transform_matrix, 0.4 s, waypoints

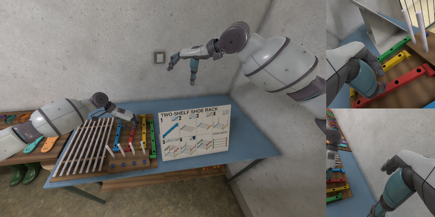R 692 -164 422, 20 20 -96, 67 69 28, 119, tips 21 -14 152, 30 130 154, 6 130 155. L 650 152 88, -2 -8 -100, 9 99 -8, 15, tips 23 -42 151, 30 -75 153, 6 -80 153. Base. Head -7 43. Camera 174 -9 690, 72 -9 -69, -12 -99 0
right matrix: -0.716 0.668 0.203 0.692 0.698 0.689 0.197 -0.164 -0.008 0.283 -0.959 0.422; gripper: 0.119; thumb: 0.021 -0.014 0.152; index: 0.030 0.130 0.154; middle: 0.006 0.130 0.155
left matrix: -0.996 0.091 -0.015 0.650 0.092 0.993 -0.075 0.152 0.008 -0.076 -0.997 0.088; gripper: 0.015; thumb: 0.023 -0.042 0.151; index: 0.030 -0.075 0.153; middle: 0.006 -0.080 0.153
base: 0.000 0.000 0.000
head: -0.121 0.759

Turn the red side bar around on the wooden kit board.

right matrix: -0.716 0.668 0.203 0.692 0.698 0.688 0.198 -0.165 -0.007 0.283 -0.959 0.422
left matrix: -0.996 0.088 -0.007 0.649 0.089 0.993 -0.077 0.152 0.000 -0.077 -0.997 0.073; gripper: 0.028; thumb: 0.021 -0.034 0.153; index: 0.030 -0.082 0.154; middle: 0.006 -0.083 0.154
head: -0.109 0.760
